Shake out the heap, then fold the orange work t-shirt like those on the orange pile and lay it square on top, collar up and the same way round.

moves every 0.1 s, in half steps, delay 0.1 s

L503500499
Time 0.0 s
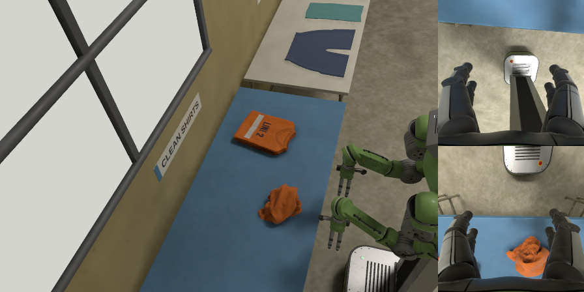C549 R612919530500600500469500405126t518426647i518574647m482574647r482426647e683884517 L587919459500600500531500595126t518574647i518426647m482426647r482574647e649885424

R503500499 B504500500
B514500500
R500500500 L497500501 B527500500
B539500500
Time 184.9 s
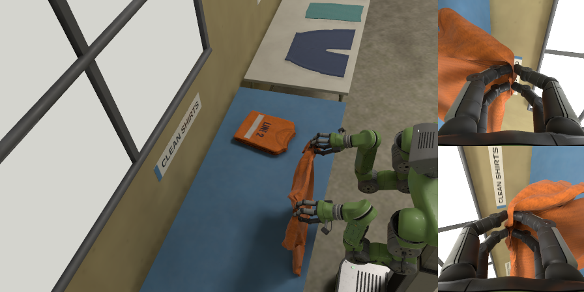C549 R564836530413539529536592485000t518490644i518506642m482507643r482491644e632887509 L534826438413539529462408509000t519509644i518495642m482492644r482508644e597878418

R465540511499500497500 L465540511497500497500
R462546513500500496500 L462546513500500496500
R460546514 L460546514500500496500
R460546514500500496500 L460546514
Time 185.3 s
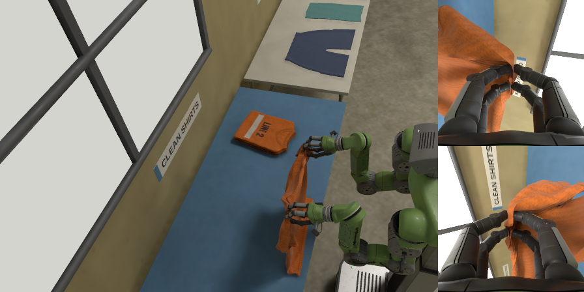C549 R556846533414542528539591484000t518490644i518506642m482507643r482491644e631893510 L526836441414542528459409510000t519509644i518495642m482492644r482508644e595884419

R460546512500500496500 L460546514497500497500
R462546513497500497500 L462544513497500497500
R462546513497500497500 L463544511500500496500
R462544513500500496500 L462546513500500496500
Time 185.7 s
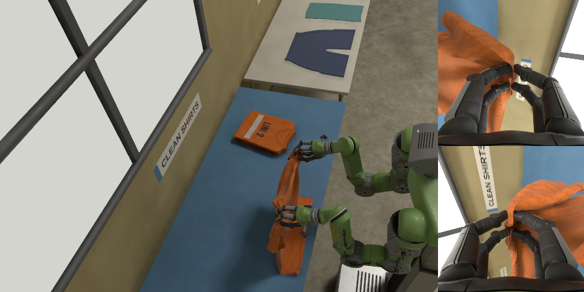C549 R546856536415545527542589482000t518490644i518506642m482507643r482491644e630898511 L516846444415545528456411511000t519509644i518495642m482492644r482508644e594890419

R462544514500500496500 L460546512
R460546514 L460546514499500497500
R460546514499500497500 L460546512498500495500
R462546513500500496500 L462544513498500495500m500539471
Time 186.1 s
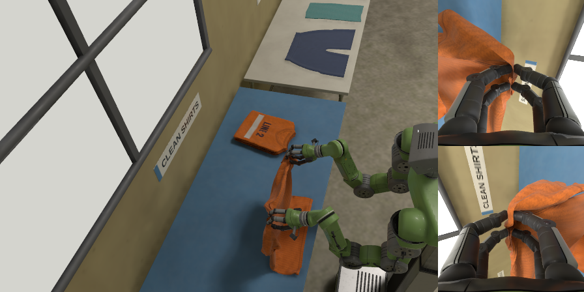C549 R537867539417548527545588482000t518490644i518506642m482507643r482491644e630901511 L507857447417549527453413512000t519509644i518495642m482492644r482508644e593894420

R462544513498500495500 L462544513
R460544512498500495500 L460544514499500497500
R460544514498500495500 L460544514498500495500
R460544514500500496500 L460544514498500495500
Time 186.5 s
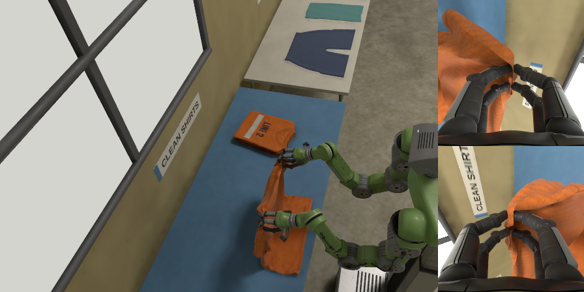C549 R528877542419552526549585480000t518490644i518506642m482507643r482491644e627902512 L498867450419552527450415513000t519509644i518495642m482492644r482508644e592897420

R460542514500500496500 L460544514498500495500
R460544514498500495500 L460542514498500495500
R460544514498500495500 L458542513499500493500
R460542514498500495500 L460544514499500493500
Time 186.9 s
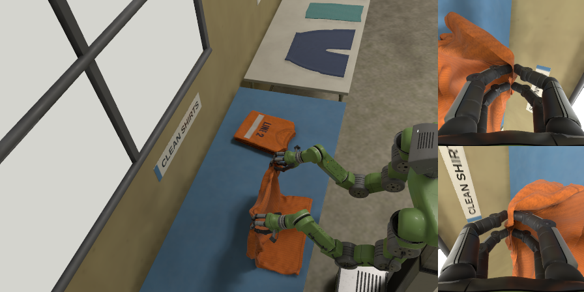C549 R519887545421556526552583479000t518490644i518506642m482507643r482491644e624902513 L488877453421556526445417514000t519509644i518495642m482492644r482508644e589897421

R458542513499500493500 L460544512498500495500
R460544514499500493500 L460542514498500495500
R460544514498500495500 L458542513498500495500
R460544514498500495500 L460542514498500495500
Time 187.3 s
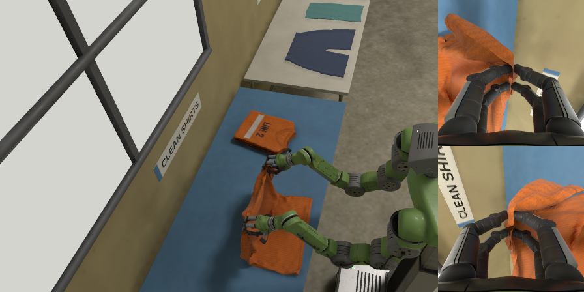C549 R509897549424560525556580478000t518490644i518506642m482507643r482491644e619901515 L479887456424560525442420516000t519509644i518495642m482492644r482508644e585896423

R460542514498500495500 L460544514498500495500
R460542514500500496500 L460544514498500495500
R460542512498500495500 L462542513498500495500
R468534509498500495500 L469532511500500496500
